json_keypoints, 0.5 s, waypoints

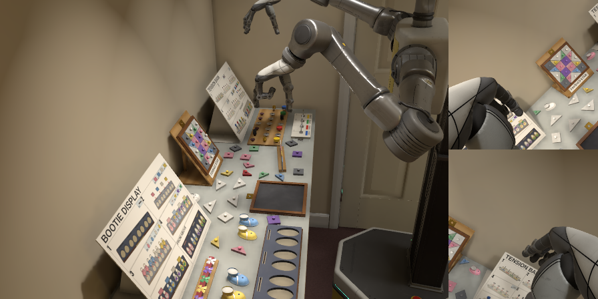R 625 -10 518, 3 0 -100, 100 0 3, 104, tips 9 -10 133, 25 112 135, 7 113 135, -11 113 131. L 458 506 426, 0 0 -100, -100 7 0, 57, tips 10 0 134, 16 -98 136, 6 -47 80, -10 -43 72. Camera 195 1583 880, 32 -82 -47, -94 -33 -6
{"right": {"points": [621.0, -10.2, 637.8, 563.2, -9.8, 515.8, 686.8, -9.7, 520.0], "thumb": [8.8, -9.9, 133.1], "index": [24.9, 112.2, 134.9], "middle": [6.5, 112.7, 135.3], "ring": [-11.4, 113.1, 131.4]}, "left": {"points": [457.9, 505.9, 545.8, 419.9, 509.1, 425.7, 496.2, 503.3, 425.8], "thumb": [10.2, 0.3, 134.3], "index": [16.2, -98.2, 135.8], "middle": [6.5, -46.8, 80.1], "ring": [-10.3, -43.0, 71.8]}}

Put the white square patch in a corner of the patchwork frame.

{"right": {"points": [620.3, -9.9, 637.8, 563.3, -9.6, 515.4, 686.9, -9.5, 520.3]}, "left": {"points": [505.0, 513.8, 437.9, 484.0, 522.4, 317.5, 529.8, 503.6, 318.4], "thumb": [14.4, -18.8, 123.0], "index": [16.8, -78.9, 123.4], "middle": [6.7, -47.2, 80.5], "ring": [-10.3, -43.0, 72.1]}}
